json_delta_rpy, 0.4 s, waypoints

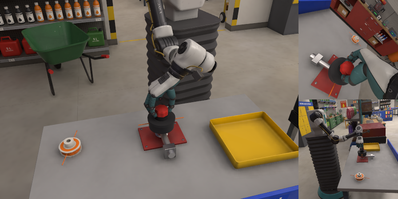R 481 -346 119, 0 0 -100, -11 -99 0, 39, tips 15 19 124, 24 73 126, 6 73 125, -10 40 64, -21 39 58. Base. Camera 1110 -629 638, -77 29 -56, 38 93 -3

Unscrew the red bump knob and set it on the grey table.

{"arm": {"position": {"x": 0.1, "y": -1.1, "z": 0.1}, "rotation": {"roll": 0.0, "pitch": 0.0, "yaw": 45.9}, "grip": 0.25, "thumb": {"thumb_x": 1.5, "thumb_y": 23.8, "thumb_z": -6.5}, "index": {"index_x": -1.4, "index_y": -14.1, "index_z": -3.4}, "middle": {"middle_x": 0.5, "middle_y": -12.4, "middle_z": -3.6}, "ring": {"ring_x": 0.1, "ring_y": -0.1, "ring_z": -4.3}, "little": {"little_x": 0.3, "little_y": 0.0, "little_z": -3.5}}, "base": {"forward": -0.3, "left": -0.2, "turn_left": 0.0}}
